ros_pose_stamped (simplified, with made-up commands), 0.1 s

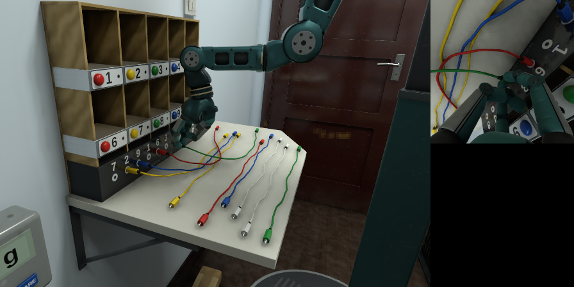R 417 210 57, 40 14 -91, 86 29 42, 19, tips 0 29 106, 10 6 150, -10 6 150. Base. Camera -150 751 353, 60 -72 -35, -76 -65 4
pose: {position: {x: 0.4168, y: 0.2101, z: 0.0571}, orientation: {x: 0.569, y: 0.794, z: 0.175, w: 0.125}}
gripper: {position: 0.0189}
thumb: {thumb_x: 0.0000, thumb_y: 0.0291, thumb_z: 0.1060}
index: {index_x: 0.0104, index_y: 0.0060, index_z: 0.1500}
middle: {middle_x: -0.0104, middle_y: 0.0060, middle_z: 0.1504}
base: {forward: 0.0000, left: 0.0000, turn_left: 0.000}

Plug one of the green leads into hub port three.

pose: {position: {x: 0.4274, y: 0.2138, z: 0.0460}, orientation: {x: 0.562, y: 0.799, z: 0.176, w: 0.123}}
thumb: {thumb_x: 0.0000, thumb_y: 0.0292, thumb_z: 0.1067}
index: {index_x: -0.0099, index_y: -0.0056, index_z: 0.1359}
middle: {middle_x: 0.0103, middle_y: -0.0058, middle_z: 0.1360}
